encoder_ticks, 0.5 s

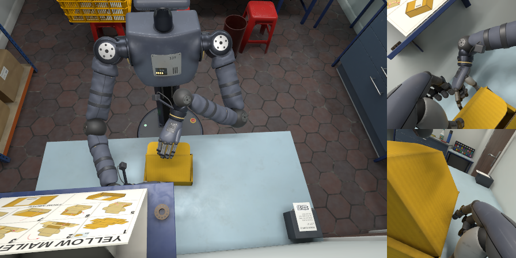R joints 45 22 -34 65 91 -85 -58, 553 -92 50, -24 28 -93, 15 96 25, 59, tips 14 -3 124, 15 97 126, 6 43 74, -10 40 66, -21 39 59. L joints 51 15 -58 130 22 -98 49, 442 -44 215, 22 -13 -97, -85 46 -26, 48, tips 16 -20 124, 21 -81 126, 4 -84 125, -13 -85 122, -28 -87 109. Torso joints 689. Base. Camera 799 -30 1071, -44 12 -89, 15 99 6
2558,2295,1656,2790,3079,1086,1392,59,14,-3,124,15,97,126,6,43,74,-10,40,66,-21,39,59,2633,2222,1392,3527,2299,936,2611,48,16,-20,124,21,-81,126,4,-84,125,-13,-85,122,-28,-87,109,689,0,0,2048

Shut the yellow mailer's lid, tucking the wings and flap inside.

2558,2295,1656,2791,3079,1087,1393,59,15,-4,124,15,97,126,6,43,74,-10,40,66,-21,39,59,2690,2137,1229,3467,2183,839,2812,60,15,-9,124,21,-84,125,4,-84,125,-13,-85,122,-28,-87,109,689,0,0,2048
